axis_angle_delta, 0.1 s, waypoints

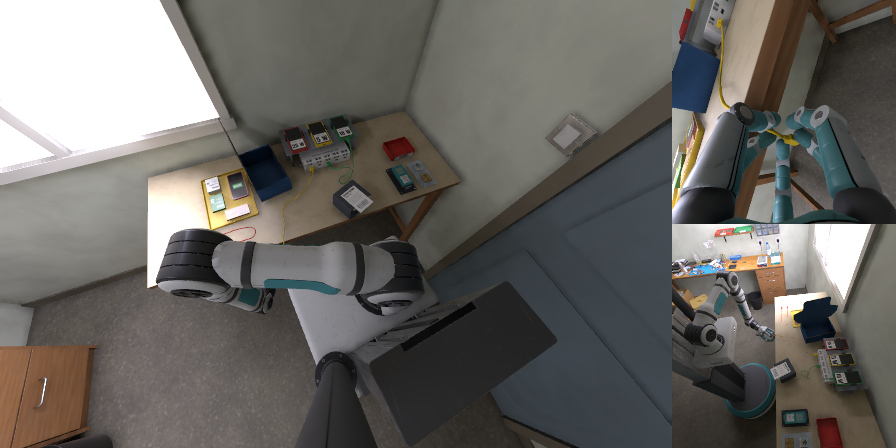R 389 201 803, 70 -53 -47, -16 53 -83, 24, tips 0 -20 144, 16 -5 143, 13 15 144, -13 16 144, -17 -5 143. Base. Camera -2 162 1692, 42 -21 -89, -44 -90 0

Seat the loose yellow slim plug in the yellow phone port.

position: 0.0 0.2 0.1; rotation: -0.45 0.43 -0.78 1.7; gripper: 3.4; thumb: 0.0 -0.5 0.3; index: 0.7 -0.2 0.4; middle: 0.2 0.6 0.3; ring: -0.1 0.4 0.3; little: -0.7 -0.2 0.3
base: 0.0 0.1 0.0
